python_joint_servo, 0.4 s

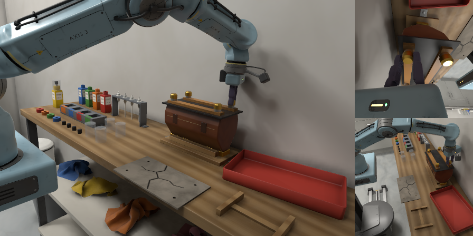R joints 40 58 37 58 -57 87 -141, 667 -268 187, 0 1 -100, -95 -32 0, 24. Torso joints 541. Base. Camera -27 -654 350, 72 63 -28, 67 -74 5
arm.servo_j([0.691, 1.008, 0.653, 1.019, -0.998, 1.515, -2.464])
arm.gripper.move(0.024)
torso.move(0.541)
base.move(0.000, 0.000, 0.000)

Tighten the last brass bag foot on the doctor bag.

arm.servo_j([0.593, 0.952, 0.424, 1.043, -0.775, 1.442, -1.685])
arm.gripper.move(0.000)
